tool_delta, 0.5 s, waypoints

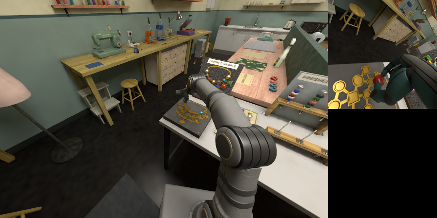R 133 424 541, 0 100 0, 2 0 100, 10, tips 16 23 91, 15 53 92, 5 38 53. Base. Head 8 42. Camera 528, 0 68 74, 100 0 0

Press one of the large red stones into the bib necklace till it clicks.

R520507549499500494490t501509496i501491496m500500501 B500500500
